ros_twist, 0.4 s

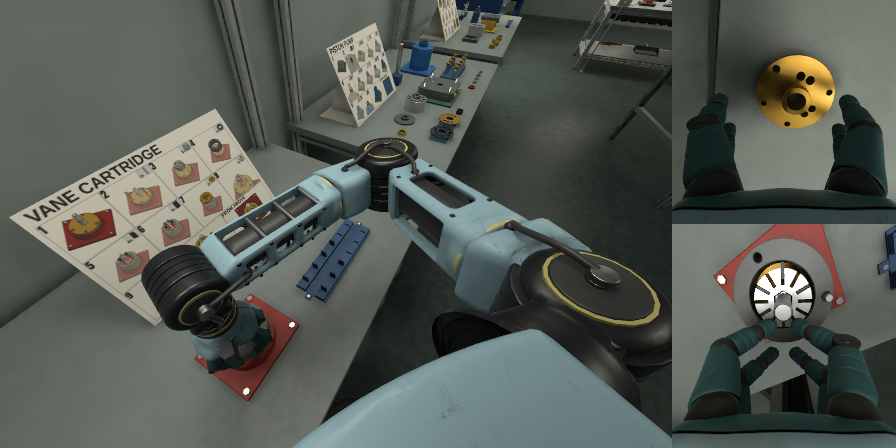R 314 8 96, 0 0 -100, -11 -99 0, 13, tips 18 -15 131, 19 15 131, -19 14 131, -19 -14 131. L 305 535 47, 0 0 -100, 70 -72 0, 112, tips 18 66 131, 19 -66 132, -19 -66 132, -19 66 131. Base. Camera 116 -43 572, 53 -38 -76, -58 -81 0

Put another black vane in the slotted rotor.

right_twist: {linear: {x: 0.035, y: -0.076, z: 0.098}, angular: {x: 0.00, y: 0.00, z: 0.18}}
right_gripper: {position: 0.013}
right_thumb: {thumb_x: 0.000, thumb_y: 0.000, thumb_z: 0.000}
right_index: {index_x: 0.000, index_y: 0.000, index_z: 0.000}
right_middle: {middle_x: 0.000, middle_y: 0.000, middle_z: 0.000}
right_ring: {ring_x: 0.000, ring_y: 0.000, ring_z: 0.000}
left_twist: {linear: {x: 0.000, y: 0.001, z: 0.000}, angular: {x: 0.00, y: 0.00, z: 0.00}}
left_gripper: {position: 0.112}
left_thumb: {thumb_x: 0.000, thumb_y: 0.000, thumb_z: 0.000}
left_index: {index_x: 0.000, index_y: 0.000, index_z: 0.000}
left_middle: {middle_x: 0.000, middle_y: 0.000, middle_z: 0.000}
left_ring: {ring_x: 0.000, ring_y: 0.000, ring_z: 0.000}
cmd_vel: {linear: {x: 0.000, y: 0.000}, angular: {z: 0.000}}
